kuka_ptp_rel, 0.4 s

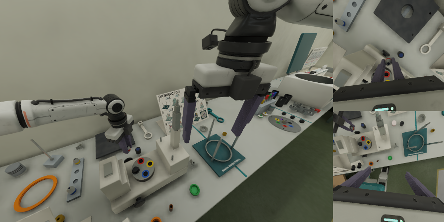R joints 131 43 -96 115 127 -98 73, 336 -162 1160, 0 0 -100, 0 -100 0, 128. L joints 97 23 -110 81 99 -74 121, 525 122 904, 1 0 -100, 91 -41 1, 24. Torso joints 386. Base. Head -9 35. Camera 157 -14 1372, 81 -13 -58, -16 -99 0

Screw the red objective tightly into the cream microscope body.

R: PTP_REL {A1 0.03, A2 -0.11, A3 0.02, A4 -0.12, A5 0.05, A6 -0.05, A7 0.00}
L: PTP_REL {A1 2.48, A2 -3.95, A3 0.40, A4 7.84, A5 0.39, A6 0.25, A7 6.61}
L: GRIP(17.7)
